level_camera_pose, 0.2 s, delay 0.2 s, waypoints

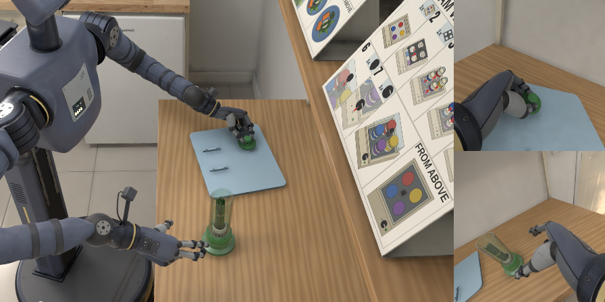R -33 1000 710, 51 58 63, 78 0 -63, 96, tips 15 -8 124, 24 102 126, 6 103 125, -10 40 66, -21 39 60. L 141 1136 1212, 47 58 -66, -81 -1 -58, 9, tips 15 -30 124, 16 -63 125, 6 -44 70, -10 -40 62, -21 -40 56. Base. Camera 1175, 5 70 71, 100 -7 0
R492750428551558563578500437096t500500500i500500500m500500500r500500500l500500500 L535784553547558434419499442009t500500500i500500500m500500500r500500500l500500500 B500500500

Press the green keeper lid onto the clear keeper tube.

Rm500501499r500501499 L535783553547558433418500442000t504463482i506536481m500500497r500500497l500500498 B500500499
